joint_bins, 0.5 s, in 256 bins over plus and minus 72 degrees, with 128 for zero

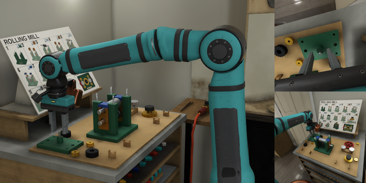R joints 0 0 104 0 76 96, 653 -3 72, 0 -1 -100, 99 -11 0, 38. Camera -54 1172 576, 33 -91 -27, -94 -34 0

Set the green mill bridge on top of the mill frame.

128 129 130 128 125 128 87
